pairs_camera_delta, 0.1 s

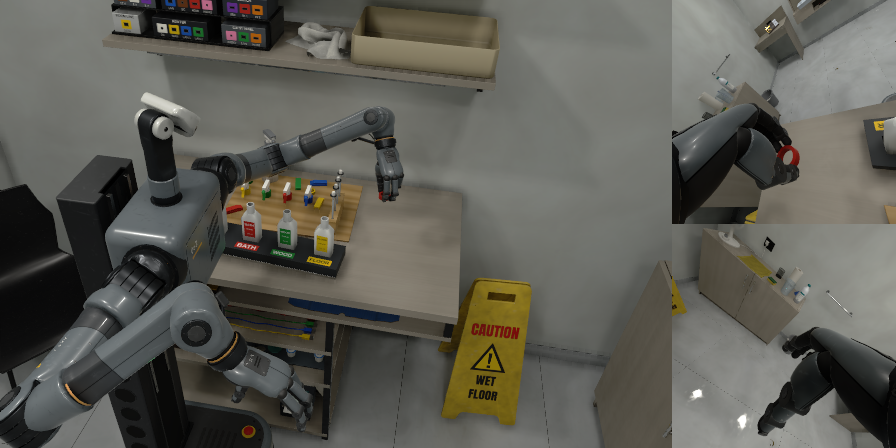R -110 302 984, -4 79 61, 99 13 -11, 96, tips 17 -13 122, 29 106 123, 6 107 125, -18 107 121. L 146 -91 1750, -3 79 61, -33 -58 74, 29, tips 17 -20 124, 25 -66 124, 6 -66 125, -14 -43 56. Base. Camera 2051, 4 -79 -61

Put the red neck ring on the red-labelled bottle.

R: position x=-1 y=+0 z=+0 rotation rx=+0.0 ry=+0.1 rz=-0.1 | L: position x=+0 y=+0 z=+0 rotation rx=+0.0 ry=+0.0 rz=-0.1 grip=-15 thumb thumb_x=+1 thumb_y=-11 thumb_z=-2 index index_x=+0 index_y=+5 index_z=-1 middle middle_x=+0 middle_y=+7 middle_z=-3 ring ring_x=+0 ring_y=+0 ring_z=+0 | base forward=-61 left=+0 turn_left=+0.0
